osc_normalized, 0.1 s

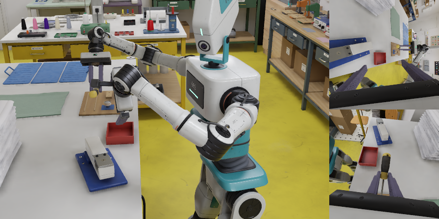R 494 -301 151, 13 59 -80, 97 -25 -2, 26. L 465 125 252, 3 -80 -60, 1 -60 80, 128. Base. Camera 646 1449 791, -23 -89 -39, -97 26 -1

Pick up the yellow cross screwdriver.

[-0.011, 0.168, 0.052, 0.056, -0.010, 0.031, 0.84, 0.000, 0.000, 0.003, 0.000, 0.000, 0.000, -1.00, 0.000, 0.000, 0.000]
